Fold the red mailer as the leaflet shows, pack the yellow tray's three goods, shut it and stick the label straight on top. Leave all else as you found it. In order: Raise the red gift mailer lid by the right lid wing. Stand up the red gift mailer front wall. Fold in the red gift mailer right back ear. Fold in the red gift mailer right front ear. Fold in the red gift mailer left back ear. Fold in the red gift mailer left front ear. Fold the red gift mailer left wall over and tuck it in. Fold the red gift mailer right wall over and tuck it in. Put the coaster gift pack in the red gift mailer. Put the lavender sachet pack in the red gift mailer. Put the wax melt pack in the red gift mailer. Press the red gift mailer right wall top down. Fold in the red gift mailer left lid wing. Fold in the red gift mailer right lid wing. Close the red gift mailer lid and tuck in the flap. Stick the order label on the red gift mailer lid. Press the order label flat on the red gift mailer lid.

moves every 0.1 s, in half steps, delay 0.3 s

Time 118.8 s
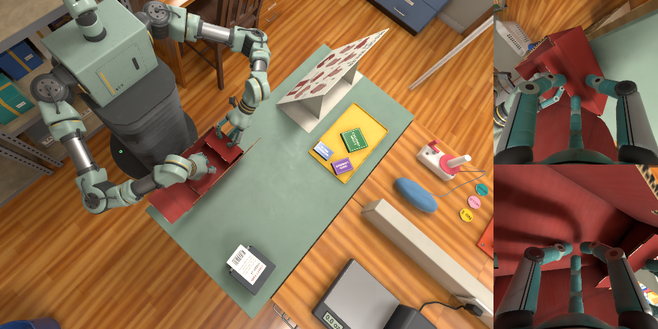C572 R490758325536588530566453559015t500485645i514508647m486508646e407732289 L509744350461582458556558560037t500527646i523487646m477487647e532719441

L489502490514500486500i506497500m496498500
L491502491514500486500t500504500m495497500
L491504491514500488500m494497500
L491506491514500488500t500505500i503498500m493497500
L491508493512500490500t500505500i503498500m496498500
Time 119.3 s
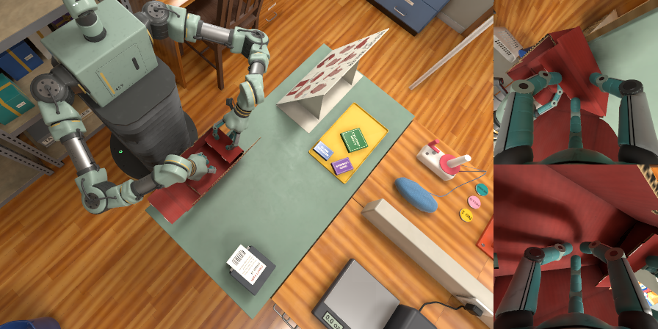C572 R490758325536588530566453559015t500485645i514508647m486508646e407732289 L507745348469589466560546565051t500534646i530483646m472483646e532714435

Rt500484507 L491510493512500490500t500505500i505497500m497498500
L491512493512500490500i505498500
L491514493512500488500t500499500i501500500m500501500
Rt500483506 L493522493519500482500t500493499i492505499m507505499
L495526495524500477500t500484496i480512494m519512494
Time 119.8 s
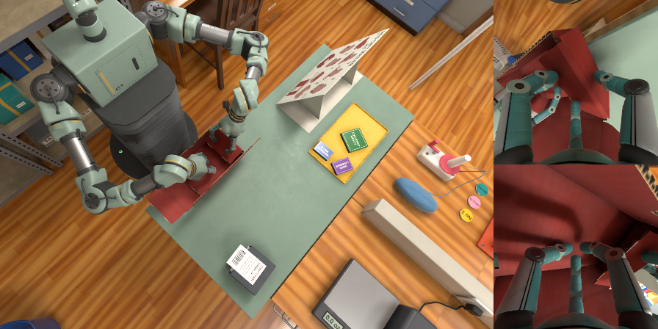C572 R490758325536588530566453559015t500486646i514508647m486508646e406732289 L506747347476594474563535569065t500541646i535479646m465479646e531710429

L496522497521500481500t500475492i470518487m530518487
Lt500480494i478514491m522513491
Rt500483505 Lt500486497i493506498m507506498
L496504497t500492499i505500504m494499504
L496504497500500500500t500496500i510498505m490497505
